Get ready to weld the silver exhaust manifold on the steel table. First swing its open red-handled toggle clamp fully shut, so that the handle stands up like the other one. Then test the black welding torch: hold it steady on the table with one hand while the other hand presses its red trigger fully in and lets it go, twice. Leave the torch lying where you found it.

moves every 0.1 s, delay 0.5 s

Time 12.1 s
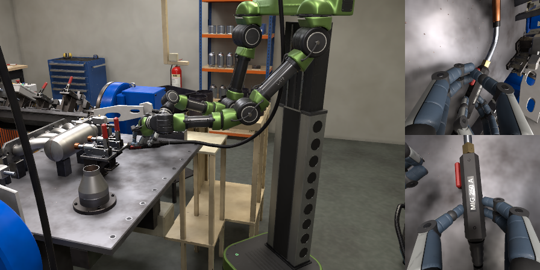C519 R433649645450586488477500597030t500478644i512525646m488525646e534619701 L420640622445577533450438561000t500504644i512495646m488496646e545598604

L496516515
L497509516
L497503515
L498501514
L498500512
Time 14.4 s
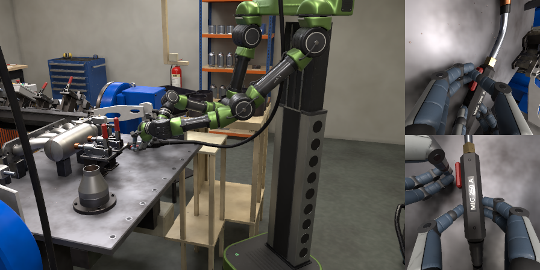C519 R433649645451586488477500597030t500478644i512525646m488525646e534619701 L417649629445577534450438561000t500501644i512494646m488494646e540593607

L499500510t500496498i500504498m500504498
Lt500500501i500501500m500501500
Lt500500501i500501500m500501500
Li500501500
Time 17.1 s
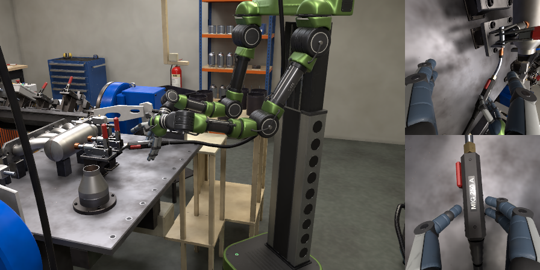C519 R433649645451587488476500597047t500469644i512533646m488533646e534619701 L437627583437575521442436551126t500574646i512427647m488427647e561608595

R527454506t500487500i500512501m500512501 L527478445500490499500
R524460506t500479500i500520500m500520500 L527478445500490500500
R518469505t500477500i500523500m500523500 L527478444501490500500
R513478504t500477501i500525500m500525500 L527479444501490500500
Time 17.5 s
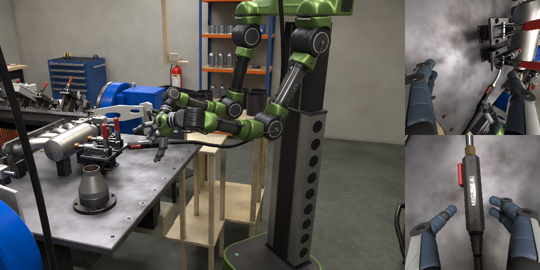C519 R435644645451586488476500597059t500462645i512538646m488538646e535620701 L445620563435575515437436544126t500575646i512426647m488426647e566609589

R508487502t500486501 L528478444501489500500
Rt500489499i500510499m500510499 L529478445501489500500
L529478446501489499500
Rt500497499 L529477446500490499500
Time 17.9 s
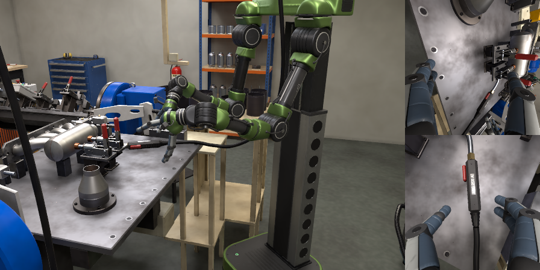C519 R444629647451586488476500597088t500447646i512552647m488552647e538620702 L454613544434575508432436536126t500575646i512426646m488426647e568609584

Rm500501500 L529477447500489499500
L530477447499489499500
L531476448499489499500
L531476448499489499500
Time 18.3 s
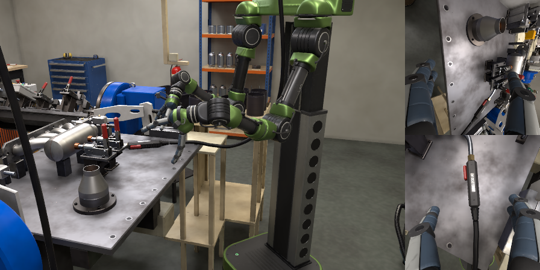C519 R446625648451587488476500597126t500427646i512573647m488573647e538620702 L464606525434575501428436526126t500575646i512426646m488426647e571607577

L532476448500488499500
L532476449500488500500
L532476449500488500500
L532476449500489500500
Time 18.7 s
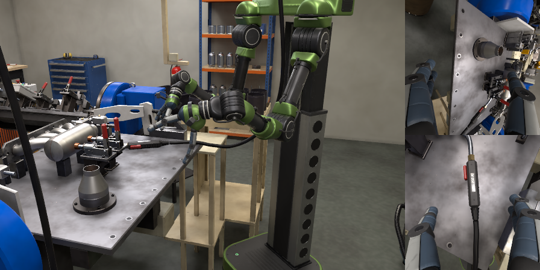C519 R446625648451587488476500597126t500425646i512574646m488574647e538620702 L475597503435576491424437515126t500575646i512426646m488426647e573603567

L532476449500489500500
L533476449500489500500
L533476449500488499500
L532476451500488499500
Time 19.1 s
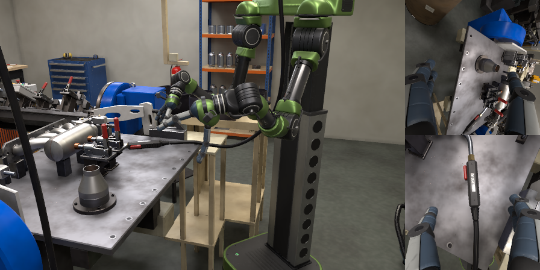C519 R446625648451587488476500597126t500425646i512574646m488574647e538620702 L486589485437576483422437505126t500575646i512426646m488426647e575599559

L529478457499489499500
L526481464499491500500
L520485473499493500500
L514488481499494500500
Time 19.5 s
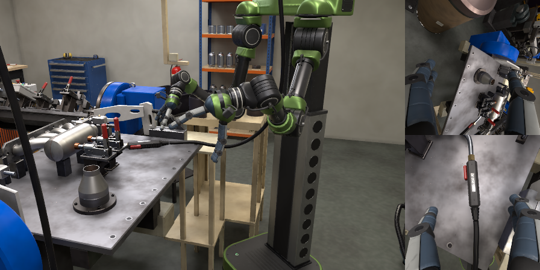C519 R446625648451587488476500597126t500425646i512574646m488574647e538620702 L498581467440576475422437494126t500575646i512426646m488426647e577592550

L508493490
hold
L502498501
hold
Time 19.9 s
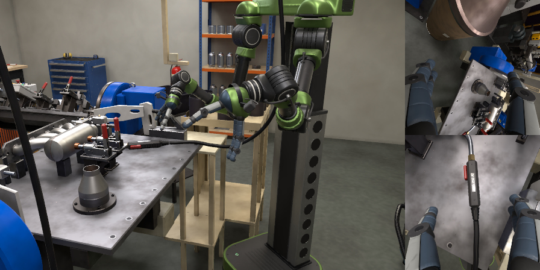C519 R446625648451587488476500597126t500425646i512574646m488574647e538620702 L507575453444577469423438485126t500575646i512426646m488426647e580586543

hold
hold
hold
hold
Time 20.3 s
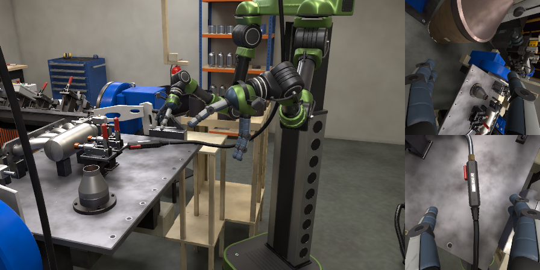C519 R446625648451587488476500597126t500425646i512574646m488574647e538620702 L509574450445577466423438483126t500575646i512426646m488426647e580585542

R500500502 L500498504
hold
L500498504
R500499502
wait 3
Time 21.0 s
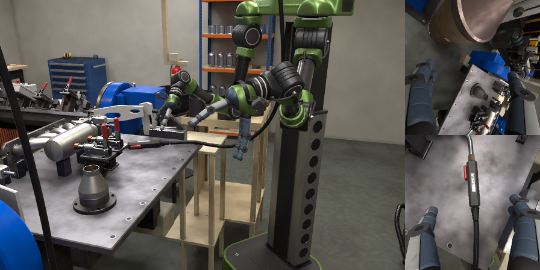C519 R446625648451587488476500597126t500425646i512574646m488574647e538620702 L509573450445577466424438483126t500575646i512426646m488426647e580585542

hold
hold
hold
hold
